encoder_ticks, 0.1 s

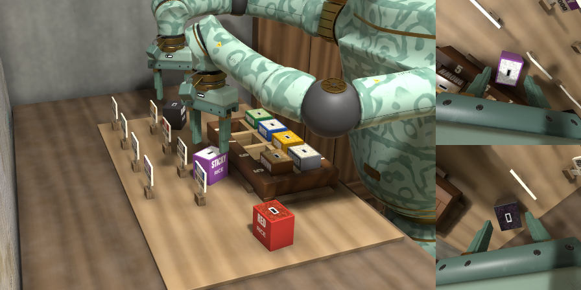R joints 116 64 -98 104 -122 112 -55, 518 -364 92, 0 0 -100, 84 -54 0, 62. L joints 98 -1 -75 76 126 -129 -31, 531 -66 92, 0 0 -100, 47 -88 0, 63. Torso joints 209. Base. Camera 865 855 541, -32 -85 -42, -93 36 -1
3367,2776,937,3226,664,3323,1426,62,3165,2042,1199,2911,3482,581,1693,63,209,0,0,2048

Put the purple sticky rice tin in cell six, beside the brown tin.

3367,2777,937,3226,664,3324,1426,62,3146,2043,1201,2916,3458,592,1686,63,209,0,0,2048
